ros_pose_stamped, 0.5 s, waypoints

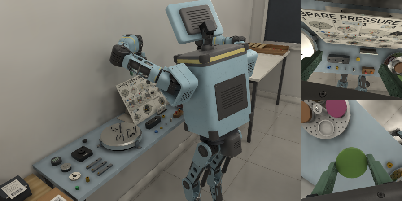R 506 -438 218, -5 -9 -99, -94 34 1, 57. L 471 200 337, 0 0 -100, 14 -99 0, 110. Base. Camera -953 1033 895, 76 -49 -43, -57 -82 -7
right_pose: {position: {x: 0.5057, y: -0.4383, z: 0.2185}, orientation: {x: 0.575, y: -0.817, z: 0.024, w: 0.045}}
right_gripper: {position: 0.0569}
left_pose: {position: {x: 0.4713, y: 0.2001, z: 0.3367}, orientation: {x: -0.997, y: -0.073, z: 0.000, w: 0.002}}
left_gripper: {position: 0.1100}
base: {forward: 0.0000, left: 0.0000, turn_left: 0.000}

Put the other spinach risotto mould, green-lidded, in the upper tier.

right_pose: {position: {x: 0.5435, y: -0.5392, z: 0.1642}, orientation: {x: 0.537, y: -0.842, z: 0.025, w: 0.044}}
right_gripper: {position: 0.0472}
